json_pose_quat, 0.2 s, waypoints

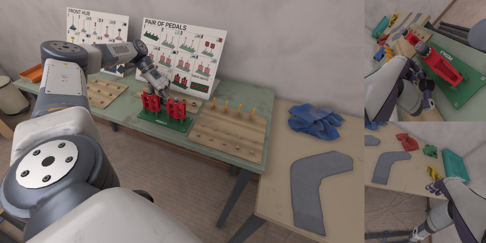R 426 -440 254, 0 0 -100, 100 0 0, 96, tips 15 -12 123, 21 106 124, 4 106 125, -13 107 122, -28 104 102. L 449 573 31, 4 -8 -100, -15 98 -8, 12, tips 17 -27 107, 17 -64 108, 6 -44 65, -10 -40 58, -21 -41 53. Base. Head 47 46. Camera 106 60 533, 47 51 -72, 74 -68 0
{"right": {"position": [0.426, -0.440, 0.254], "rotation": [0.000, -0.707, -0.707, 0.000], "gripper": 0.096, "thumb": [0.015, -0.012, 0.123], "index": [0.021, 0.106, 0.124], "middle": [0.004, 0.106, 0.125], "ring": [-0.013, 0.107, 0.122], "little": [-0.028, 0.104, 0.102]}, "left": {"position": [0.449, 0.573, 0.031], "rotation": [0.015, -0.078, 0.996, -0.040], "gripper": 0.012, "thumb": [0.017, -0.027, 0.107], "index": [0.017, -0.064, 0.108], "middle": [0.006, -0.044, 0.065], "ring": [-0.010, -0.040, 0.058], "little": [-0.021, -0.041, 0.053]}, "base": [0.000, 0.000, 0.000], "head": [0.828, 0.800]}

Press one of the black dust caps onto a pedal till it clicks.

{"right": {"position": [0.425, -0.440, 0.254]}, "left": {"position": [0.440, 0.571, 0.074], "rotation": [0.040, -0.085, 0.995, -0.029], "gripper": 0.000, "thumb": [0.017, -0.032, 0.104], "index": [0.019, -0.057, 0.105], "middle": [0.006, -0.044, 0.063], "ring": [-0.010, -0.041, 0.057], "little": [-0.021, -0.041, 0.051]}}
